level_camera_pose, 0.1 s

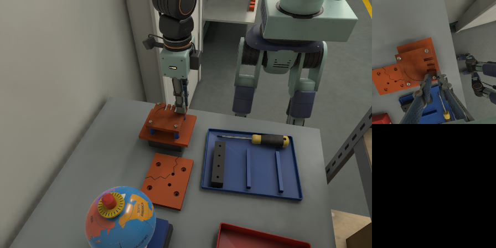R -26 474 497, 1 100 -1, 24 1 97, 18. Base. Camera 589, -2 75 66, 100 3 0
R494619374501600499524501597018 B500500500

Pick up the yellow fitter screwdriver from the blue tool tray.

R494617374
